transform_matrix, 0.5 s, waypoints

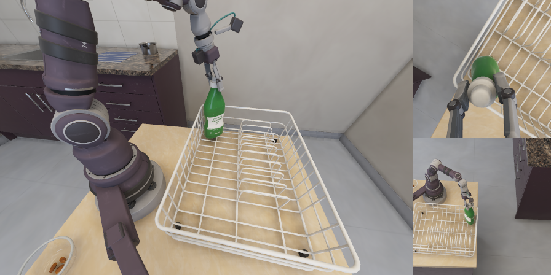R 321 38 226, 34 0 -94, -2 -100 -1, 29. Camera 50 -274 392, 44 58 -68, 80 -61 0
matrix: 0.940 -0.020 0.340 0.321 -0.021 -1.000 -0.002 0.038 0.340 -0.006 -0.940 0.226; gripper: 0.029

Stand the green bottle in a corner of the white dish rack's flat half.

matrix: 0.942 -0.007 0.337 0.321 -0.008 -1.000 0.001 0.038 0.337 -0.004 -0.942 0.226; gripper: 0.052
